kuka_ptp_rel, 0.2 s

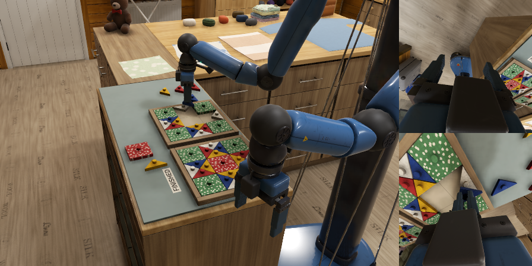R joints 56 11 101 -1 -112 -17, 309 -564 953, -1 -1 -100, -64 -77 1, 12. L joints -10 39 75 0 -114 10, 632 118 1052, 0 0 -100, 0 -100 0, 94. Torso joints 776. Base. Camera 1080 471 1610, -53 -66 -54, -78 62 2

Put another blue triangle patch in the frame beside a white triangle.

R: PTP_REL {A1 -0.92, A2 -1.82, A3 2.41, A4 0.01, A5 -0.63, A6 0.92}
R: GRIP(0.5)
L: PTP_REL {A1 -0.06, A2 0.06, A3 -0.13, A4 -0.03, A5 0.05, A6 0.04}
